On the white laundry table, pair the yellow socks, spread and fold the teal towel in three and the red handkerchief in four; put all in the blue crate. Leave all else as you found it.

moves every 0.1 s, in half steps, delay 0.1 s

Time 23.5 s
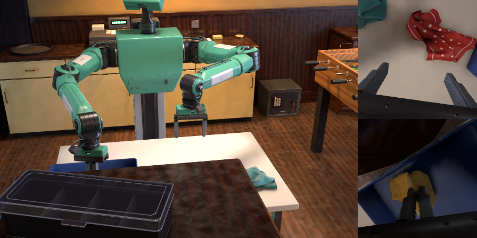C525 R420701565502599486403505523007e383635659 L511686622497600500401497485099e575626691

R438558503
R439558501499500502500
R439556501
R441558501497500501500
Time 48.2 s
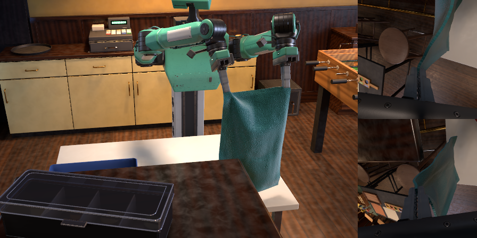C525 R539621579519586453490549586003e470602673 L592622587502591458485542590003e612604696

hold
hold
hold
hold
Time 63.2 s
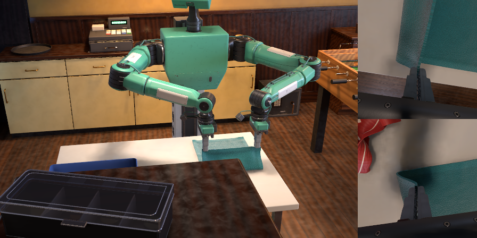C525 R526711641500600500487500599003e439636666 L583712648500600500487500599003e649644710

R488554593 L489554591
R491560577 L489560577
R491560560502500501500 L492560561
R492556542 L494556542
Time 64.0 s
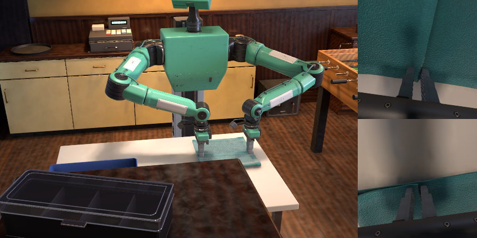C525 R523731663500600500487500599013e435647667 L580732670500600501486499599013e656654719

R497498508500500500511 L497498508500500500511e499494497
R495498522 L497498520
R495494534 L495492534
R493470540e494478500 L495470540
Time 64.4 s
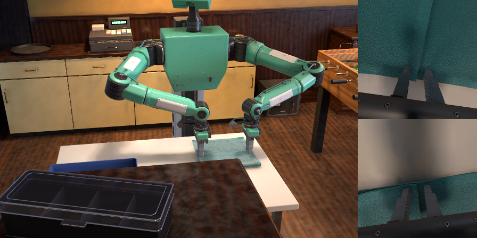C525 R523731666500600500487500599024e435647668 L580732673500600501486499599024e656653719

R493444540 L493446540
R492438554 L491438554
R490450575500500500505 L488448574500500500505
R487464589 L487462589
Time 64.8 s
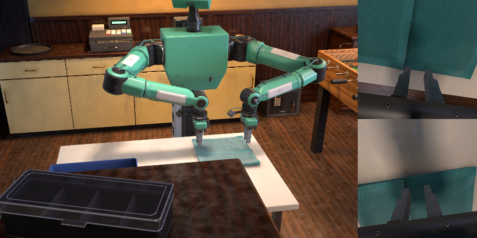C525 R522721676500600500487500599025e433641668 L578722683500600500486500599024e659650723

R485476596 L486478599501500498504e513492517
R486484601 L485486602e512494515
R485492596500498500503 L485490596500500500500
R488510574 L489508572
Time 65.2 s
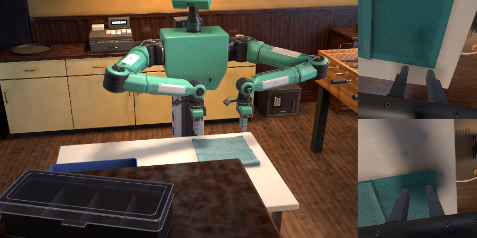C525 R519716698500600499487501599032e434640667 L575717706501600500486500599032e664648728

R493530546e516520497 L492530544
R497524520 L496526520
R498510506
hold
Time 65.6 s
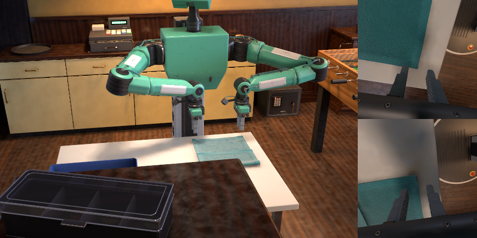C525 R518721704500600500486500599032e436642667 L574721711500600500486500599032e664651729

hold
R499502502 L497502501
R498522499 L497524501
R496542499 L496546499500502500500
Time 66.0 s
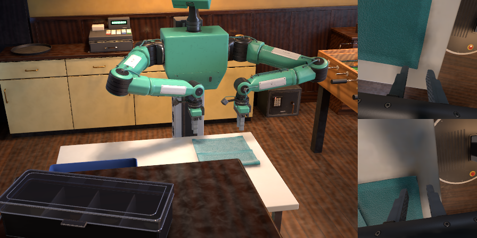C525 R518722704500600500486500599032e436642667 L574722711500600500486500599032e664651729

R496548499 L496552499
R496544499 L496546499
R498532499 L497534501
R497522501 L497522501
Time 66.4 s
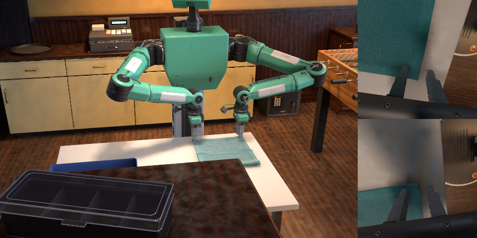C525 R518732703500600500486500599032e436650667 L574733711500600500487500599032e662658728

R499512502 L497512501
R499508502
L497504501
R498504499502500501492 L497502501502500501492
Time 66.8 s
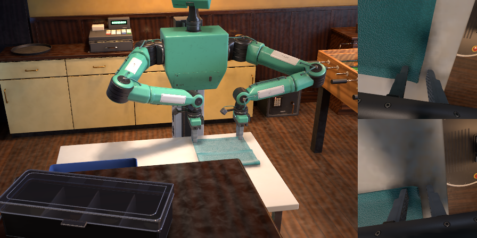C525 R518733703500600499486501599032e437651667 L574734711501600499487501599032e662658728

R499502497 L499502497
R499502496502500501492 L499502496502500501492
R500502494 L500502494
R500502494500502500493 L500502494500500500493
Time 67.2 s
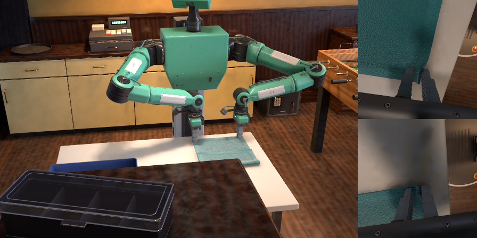C525 R518733702500600500486500599016e436651667 L574734710500600500487500599015e662658728

R501502492 L501502492
R498502493500500500495 L500500494500500500495
R499502491 L501502492
R501502492 L501502492
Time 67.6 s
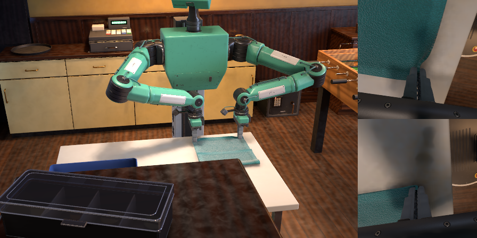C525 R518733701500600499486501599003e436650668 L574734709500600499487501599003e662658728

hold
hold
hold
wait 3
R499482491502500501507 L501480492500500500507
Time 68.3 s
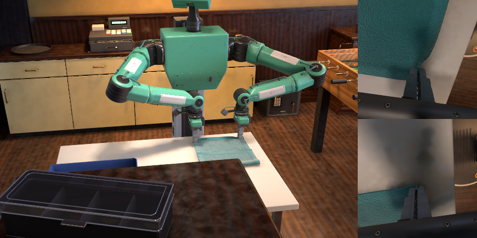C525 R518733700500600499486501599003e436650668 L574734708500600499487501599003e662658728

R501458479 L503456480
R504434463 L504432463502500501500
R506422449 L504422451
R509426435 L506424437
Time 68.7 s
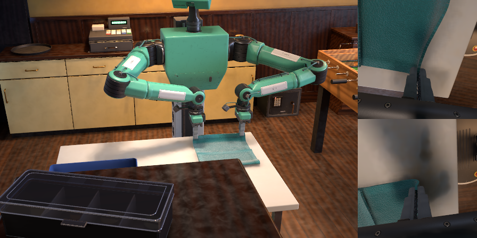C525 R519723694500600500486500599003e434645668 L575724702500600500487500599003e662654727

R510438425 L508436425
R511450415 L511448415
R513460411e499474502 L511460411e483472475
R512478407e504484499 L510478406
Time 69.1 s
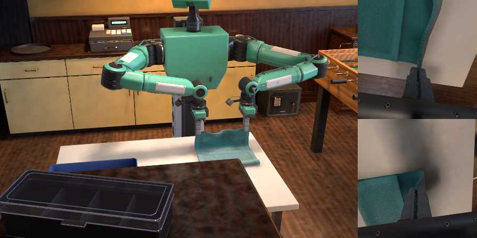C525 R521711677500600501486499599003e431636668 L577711685500600501487499599003e661646724

R514496406 L511498404
R514520408 L512520407
R513536410 L511536409
R511546417 L511546417
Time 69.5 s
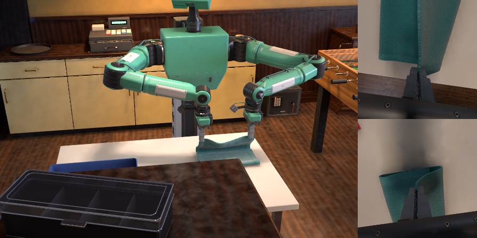C525 R524712657500600501486499599003e433636668 L580712665500600501487499599003e656645718

R510548425 L508552425
R507552441 L508556439e469526473
R506554456 L504556455e470524475
R504552470 L503552472e480522485
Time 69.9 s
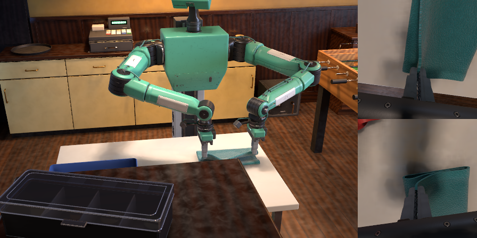C525 R526724641500600501486499599003e440644666 L582725649500600501487499599003e648651711

R502544482498500499510 L502544482498500499510
R501526490 L501526490
R499508496 L499508496
hold
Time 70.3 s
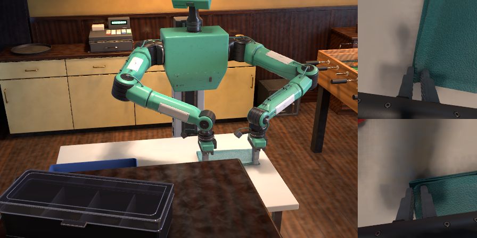C525 R527730638500600501486499599013e442648666 L582731646500600500487500599013e646653709

R499498497498500499511 L499498496500500500511
R502498482 L502498482
R505494466 L502494467
R506468464500498500500 L503468465500498500500
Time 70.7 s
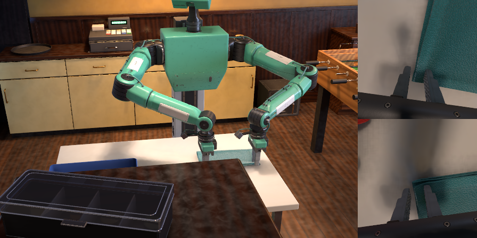C525 R527730635500600500486500599024e442648666 L583731643500600501487500599024e645654708

R503442473500492500500 L503442473500492500500
R497438495499472497500 L501438496499472502500
R493454515500450494505 L499454516499450504504
R491474527500438494500e478488503 L501474530500436506500e522494518
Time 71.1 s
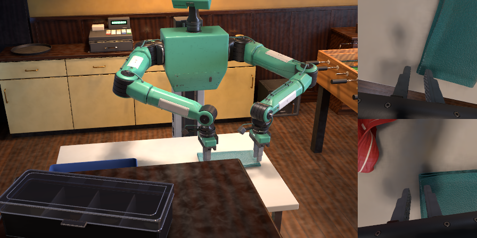C525 R527720631501600500473500596024e443644666 L583721639499600500474499596024e644650707

R492488531498434493505 L501486530500434506505e520498517
R494494532498434493500 L500492532502434507500e518502516
R492494531498434493500 L498494533504434508500e518502516
R490494530496436492500 L498494531504436506500
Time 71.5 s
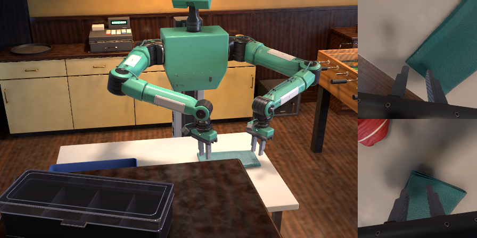C525 R526717637505600501432503573030e437642667 L583718645494600499432497573030e649650711

R491492533496436492505 L498494531504436506504
R491492533496436494500 L498492533504434506500
R492494531496436494500 L499494534506434506500
R492496531494436494500e479500506 L499496534506434506500
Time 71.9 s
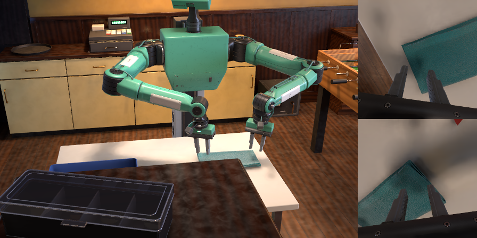C525 R524716644509600501406508534035e432642668 L583717651491600499406492534034e654650716

R492502531494438492503e484502505 L498502531506438506504
R494518525494448494500 L498516525506448506500
R494530519495462496500 L498530518504462506500
R496524511499480497500 L498524512503480503500
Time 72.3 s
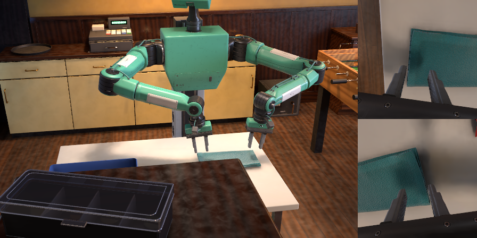C525 R523719649513599501401513493038e427643669 L583720657487599499401487493038e657652720

L501508504
R499498502500500500500 L499498502
hold
hold
hold
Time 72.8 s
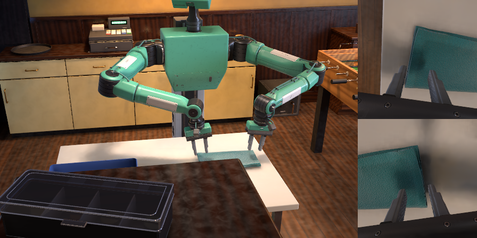C525 R523721650514599502402514487038e427645670 L583722658486599499402486487038e658653721

R500510500 L500510500
R501532498 L499532496
R499546496 L500546494
R500546494 L503544492
R501536496500502500500 L502536494
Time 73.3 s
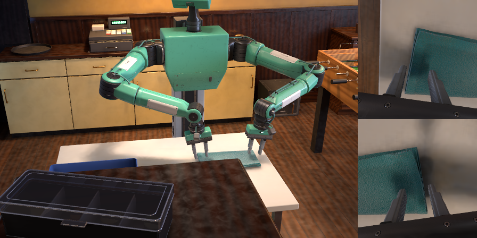C525 R523727649513599502402514487038e428648669 L583728657486599499402486487038e657656721

R500526500 L499526497
R499516502 L498516499
R499512502 L497510501
hold
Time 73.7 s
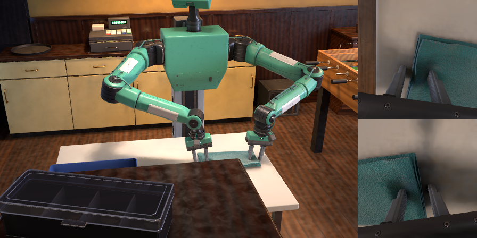C525 R523732648514599502402514488038e429651669 L584733656486599499402486488038e656659720

R497506501 L500506500
R500506500500500500490 L498504499501502498490
R504506501 L494504500
R506506502499500502486 L492504499501500498488
